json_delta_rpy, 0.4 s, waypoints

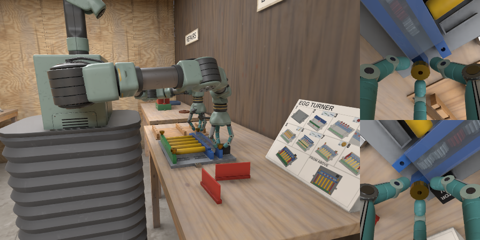R 554 80 72, 0 0 -100, 93 36 0, 33, tips 0 -25 147, 22 12 146, -21 12 147. L 552 388 71, 0 -1 -100, -100 6 0, 34, tips 0 25 146, 22 -12 146, -22 -12 146. Base. Camera 170 -808 387, 22 95 -21, 97 -23 -2

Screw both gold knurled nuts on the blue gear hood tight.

{"right": {"position": {"x": -0.1, "y": -0.3, "z": -0.1}, "rotation": {"roll": -0.1, "pitch": 0.0, "yaw": -0.6}, "grip": 0.19, "thumb": {"thumb_x": 0.0, "thumb_y": 5.0, "thumb_z": 0.0}, "index": {"index_x": -4.0, "index_y": -2.0, "index_z": 0.0}, "middle": {"middle_x": 5.0, "middle_y": -3.0, "middle_z": 0.0}}, "left": {"position": {"x": 0.0, "y": -0.1, "z": 0.1}, "rotation": {"roll": 0.0, "pitch": 0.0, "yaw": -0.1}, "grip": 0.21, "thumb": {"thumb_x": 0.0, "thumb_y": -4.0, "thumb_z": 0.0}, "index": {"index_x": -4.0, "index_y": 2.0, "index_z": 0.0}, "middle": {"middle_x": 3.0, "middle_y": 2.0, "middle_z": 0.0}}, "base": {"forward": 0.0, "left": -0.1, "turn_left": 0.0}}
